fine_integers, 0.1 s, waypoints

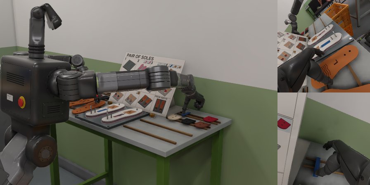R 724 -291 35, 12 29 -95, 98 -18 6, 85, tips 15 -3 125, 23 97 125, 6 98 125, -10 40 66, -21 39 60. L 449 186 54, 0 0 -100, -9 100 0, 92, tips 15 7 124, 24 -100 126, 6 -101 125, -10 -40 66, -22 -39 59. Base. Camera -690 -1274 582, 70 67 -26, 69 -72 -1
72388,-29111,3490,-22663,-19024,-4220,8521,1476,-274,12458,2333,9742,12526,645,9753,12547,-975,4027,6629,-2141,3903,5960,44881,18561,5381,-1441,31382,66,9224,1494,675,12432,2399,-10047,12562,601,-10050,12539,-1019,-4046,6610,-2168,-3903,5932,0,0,0

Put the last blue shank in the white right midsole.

71174,-28749,4543,-23743,-19158,-2420,7662,1476,133,12460,2327,9118,12526,645,9307,12547,-992,4071,6477,-2100,3911,5868,44859,18528,5395,-1606,31420,16,9141,1500,672,12435,2387,-9998,12565,596,-10098,12532,-1024,-4046,6645,-2091,-3894,5940,3,41,6
